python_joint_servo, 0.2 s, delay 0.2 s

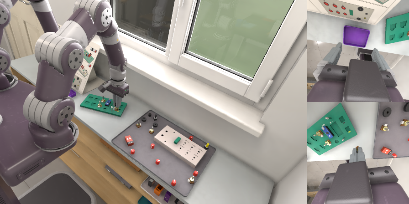R joints -14 25 26 103 -1 25 7, 413 -105 854, 0 0 -100, 12 -99 0, 5. L joints 10 21 22 122 0 15 -11, 352 243 861, 0 0 -100, -1 -100 0, 94. Torso joints 671. Base. Camera -137 -637 1507, 67 40 -63, 60 -79 13
right.servo_j([-0.236, 0.444, 0.459, 1.798, -0.012, 0.435, 0.125])
right.gripper.move(0.005)
left.servo_j([0.182, 0.360, 0.379, 2.131, -0.005, 0.267, -0.187])
left.gripper.move(0.094)
torso.move(0.671)
base.move(0.000, 0.000, 0.000)

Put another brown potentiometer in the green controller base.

right.servo_j([-0.454, 0.494, 0.427, 1.717, 0.003, 0.494, -0.290])
right.gripper.move(0.000)
left.servo_j([0.183, 0.360, 0.379, 2.131, -0.002, 0.266, -0.190])
